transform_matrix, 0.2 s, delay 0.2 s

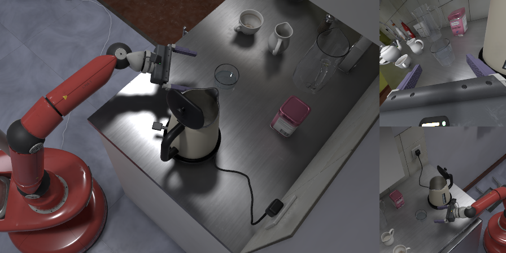R 636 226 1012, 96 -7 -28, -13 -97 -20, 110. Camera 538 -377 1935, 8 41 -91, 100 -6 6
matrix: 0.259 -0.135 0.957 0.636 -0.230 -0.970 -0.074 0.226 0.938 -0.201 -0.282 1.012; gripper: 0.110

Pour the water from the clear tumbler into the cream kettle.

matrix: 0.175 -0.035 0.984 0.651 -0.007 -0.999 -0.035 0.226 0.985 -0.001 -0.175 1.014
